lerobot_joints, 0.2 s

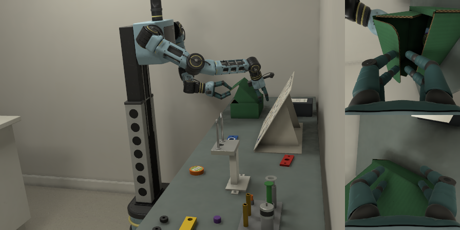R joints 52 -1 -39 42 55 -67 94, 612 24 109, 15 52 -84, 32 -83 -46, 71, tips 18 -44 131, 19 44 131, -19 44 131, -19 -45 131. L joints 10 10 -74 96 -68 -86 88, 430 16 138, 96 22 -17, -18 1 -98, 16, tips 18 13 131, 19 -19 132, -19 -14 131, -19 12 130. Torso joints 789. Base. Camera 780 -2093 610, -30 92 -27, 95 29 -8
{"right_j1.pos": 52.4, "right_j2.pos": -1.3, "right_j3.pos": -39.1, "right_j4.pos": 42.5, "right_j5.pos": 55.1, "right_j6.pos": -67.3, "right_j7.pos": 94.2, "right_grip.pos": 64, "right_thumb_x.pos": 18.5, "right_thumb_y.pos": -43.8, "right_thumb_z.pos": 131.1, "right_index_x.pos": 18.6, "right_index_y.pos": 43.6, "right_index_z.pos": 131.2, "right_middle_x.pos": -18.6, "right_middle_y.pos": 43.9, "right_middle_z.pos": 131.2, "right_ring_x.pos": -18.6, "right_ring_y.pos": -44.6, "right_ring_z.pos": 131.4, "left_j1.pos": 9.6, "left_j2.pos": 10.1, "left_j3.pos": -73.6, "left_j4.pos": 96.1, "left_j5.pos": -68.2, "left_j6.pos": -85.9, "left_j7.pos": 87.6, "left_grip.pos": 15, "left_thumb_x.pos": 18.4, "left_thumb_y.pos": 13.3, "left_thumb_z.pos": 131.4, "left_index_x.pos": 18.6, "left_index_y.pos": -19.2, "left_index_z.pos": 132.2, "left_middle_x.pos": -18.6, "left_middle_y.pos": -14.0, "left_middle_z.pos": 130.6, "left_ring_x.pos": -18.6, "left_ring_y.pos": 12.3, "left_ring_z.pos": 130.0, "t1.pos": 789.4, "forward.pos": 0.0, "left.pos": 0.0, "turn_left.pos": 0.0}

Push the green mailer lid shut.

{"right_j1.pos": 53.7, "right_j2.pos": -2.4, "right_j3.pos": -39.8, "right_j4.pos": 40.0, "right_j5.pos": 54.9, "right_j6.pos": -67.9, "right_j7.pos": 92.2, "right_grip.pos": 64, "right_thumb_x.pos": 18.5, "right_thumb_y.pos": -43.9, "right_thumb_z.pos": 131.1, "right_index_x.pos": 18.6, "right_index_y.pos": 43.9, "right_index_z.pos": 131.2, "right_middle_x.pos": -18.6, "right_middle_y.pos": 40.3, "right_middle_z.pos": 131.2, "right_ring_x.pos": -18.6, "right_ring_y.pos": -43.6, "right_ring_z.pos": 130.4, "left_j1.pos": 9.2, "left_j2.pos": 8.9, "left_j3.pos": -68.8, "left_j4.pos": 101.5, "left_j5.pos": -54.6, "left_j6.pos": -86.6, "left_j7.pos": 75.5, "left_grip.pos": 26, "left_thumb_x.pos": 18.3, "left_thumb_y.pos": 20.6, "left_thumb_z.pos": 131.3, "left_index_x.pos": 18.6, "left_index_y.pos": -24.9, "left_index_z.pos": 129.8, "left_middle_x.pos": -18.6, "left_middle_y.pos": -20.2, "left_middle_z.pos": 130.6, "left_ring_x.pos": -18.6, "left_ring_y.pos": 19.1, "left_ring_z.pos": 130.6, "t1.pos": 789.8, "forward.pos": 0.0, "left.pos": 0.0, "turn_left.pos": 0.0}
